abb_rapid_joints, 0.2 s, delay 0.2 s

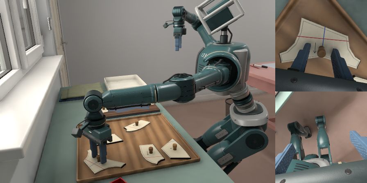R joints 145 49 -98 117 -42 103 -108, 281 -178 294, 0 0 -100, 0 -100 0, 110. L joints 96 69 -101 46 -85 87 -143, 447 653 29, 1 0 -100, 87 -49 1, 42. Torso joints 244. Base. Camera 90 1295 495, 29 -91 -31, -96 -29 -5
T_ROB_R: MoveAbsJ [145.4,48.6,-97.8,116.9,-41.7,103.2,-108.3], vmax, fine, tool0;
T_ROB_R: g_MoveTo 110.0;
T_ROB_L: MoveAbsJ [95.5,69.2,-100.6,45.5,-84.8,86.8,-143.4], vmax, fine, tool0;
T_ROB_L: g_MoveTo 42.1;
Set_torso [243.9];
Set_base [0.0,0.0,0.0];

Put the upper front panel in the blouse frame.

T_ROB_L: g_MoveTo 0.3;
